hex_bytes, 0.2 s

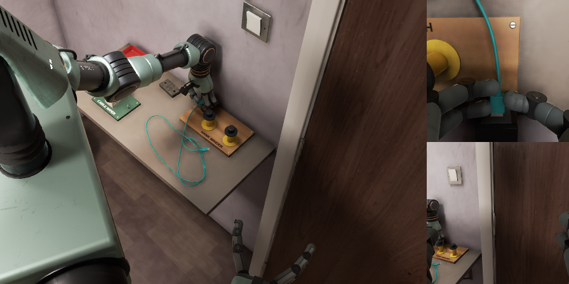R 139 859 388, 38 -7 92, 92 -4 -38, 126, tips 0 -75 146, 12 74 147, -12 74 147. L -14 1160 992, 1 100 -2, -69 2 72, 6, tips 0 14 129, 12 -7 131, -12 -13 131. Base. Camera 1195, 2 81 59, 100 -2 0

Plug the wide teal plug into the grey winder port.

8027FE7FA8008008000008008008008008008008008008007EB7F97F9800800800FFF8008008008008008008008008007FD7FD802
